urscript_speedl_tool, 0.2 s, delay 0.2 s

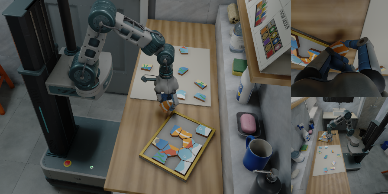R 110 976 937, 7 99 -8, 79 0 61, 0, tips 0 22 127, 34 0 158, 0 -18 94, -35 0 159. Base. Camera 1047, 1 71 71, 100 -2 0

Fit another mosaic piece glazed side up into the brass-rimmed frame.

speedl(in_tool([-0.199, -0.172, 0.038, -0.09, -0.07, -0.82]), a=5)
rq_move(255)
set_thumb([0.000, 0.000, 0.000])
set_index([0.000, 0.000, 0.000])
set_middle([0.000, 0.000, 0.000])
set_ring([0.000, 0.000, 0.000])
set_base([0.000, 0.000, 0.00])
